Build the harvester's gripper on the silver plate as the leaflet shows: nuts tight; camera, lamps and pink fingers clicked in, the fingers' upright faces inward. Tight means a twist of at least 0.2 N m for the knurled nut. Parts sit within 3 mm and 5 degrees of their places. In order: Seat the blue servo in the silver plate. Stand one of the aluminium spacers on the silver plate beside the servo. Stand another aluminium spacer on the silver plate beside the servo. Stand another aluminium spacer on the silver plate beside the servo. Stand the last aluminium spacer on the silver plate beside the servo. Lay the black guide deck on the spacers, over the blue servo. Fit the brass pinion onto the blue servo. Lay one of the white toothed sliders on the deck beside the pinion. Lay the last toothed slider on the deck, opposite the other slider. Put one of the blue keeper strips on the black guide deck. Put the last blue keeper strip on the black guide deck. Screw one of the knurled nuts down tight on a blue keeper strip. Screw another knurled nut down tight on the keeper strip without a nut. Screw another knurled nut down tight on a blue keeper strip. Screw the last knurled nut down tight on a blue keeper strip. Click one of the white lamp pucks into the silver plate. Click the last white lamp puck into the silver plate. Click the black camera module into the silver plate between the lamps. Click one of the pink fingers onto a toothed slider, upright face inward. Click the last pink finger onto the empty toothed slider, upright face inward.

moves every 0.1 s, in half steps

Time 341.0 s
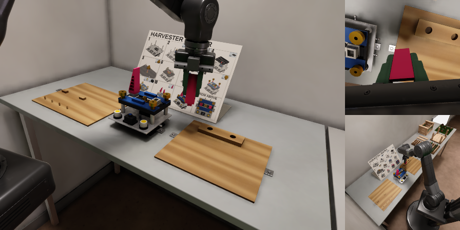C529 R520568408501600500599499486028e453456372

R450484512500434500500
R448486511500434500500
R449486510500436500500
R448488511500436500500
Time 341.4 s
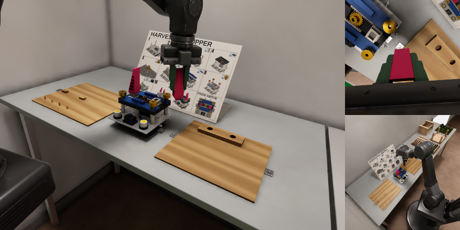C529 R510565411501600501594499534028e446452371

R448490511500436500500
R451492510500440500500
R453496509500446500500
R460500509500454500500
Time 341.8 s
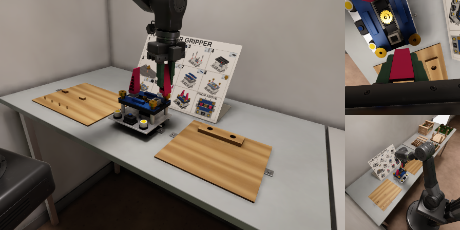C529 R500564414501600500570499571028e440449370

R467504507502462501500
R474512505502472501500
R480518504500482500500
R487514502
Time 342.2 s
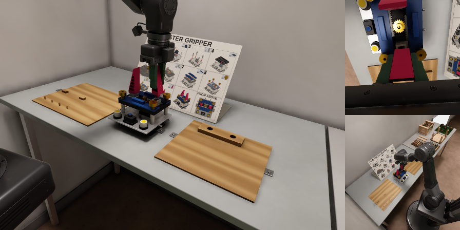C529 R494566415500600501552499585028e438449371

R494504498500498500500
hold
hold
hold
R498500499
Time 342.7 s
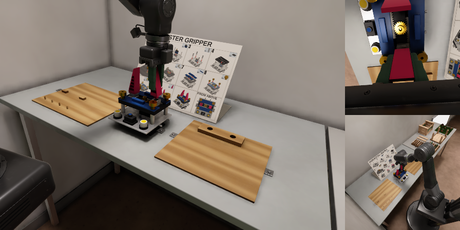C529 R494567415500600501552499586028e438449371

R499502498
R499506498
R499508498
R498510499
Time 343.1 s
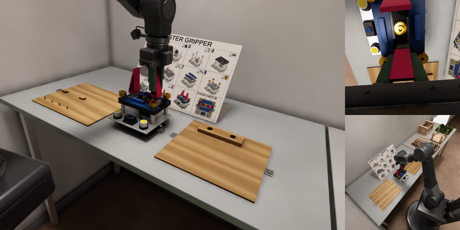C529 R494569415500600501552499586028e438449372

R498510499
R499510498
R499510498
R499510498
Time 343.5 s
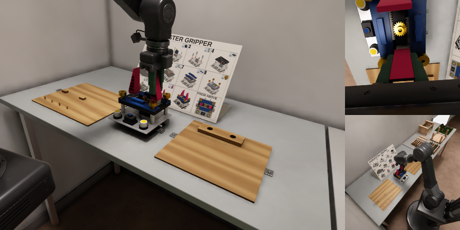C529 R494571415500600501552499586028e439450373

R496510499
R496514499
hold
hold
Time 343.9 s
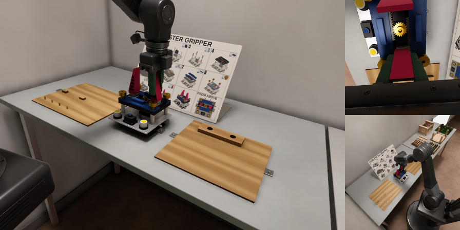C529 R494572415501600501552499586028e439450373

R498510499
R498504499
R498500499
R498494499
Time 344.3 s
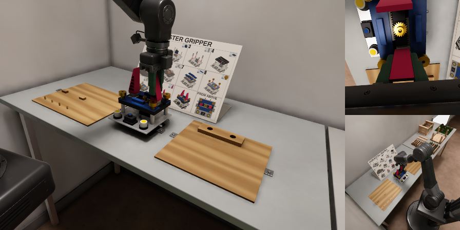C529 R494571415500600501552499586028e439450373

hold
R499494498
hold
hold
R499498498
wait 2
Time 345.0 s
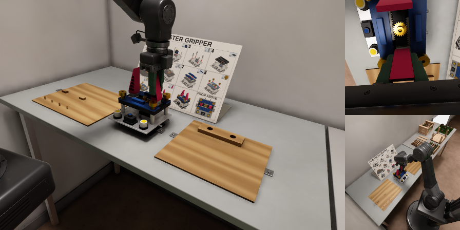C529 R494571415500600501552499586028e439450373

hold
R496498499500500500511
hold
R498498499
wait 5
